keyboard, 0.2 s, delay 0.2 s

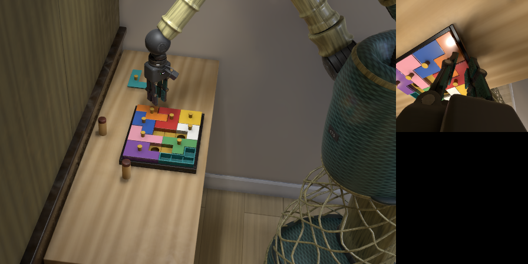R -64 1203 1580, 1 100 0, 76 -1 65, 27. Camera 1291, 5 65 76, 100 -7 0

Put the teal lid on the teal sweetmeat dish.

> a23 w50 e11
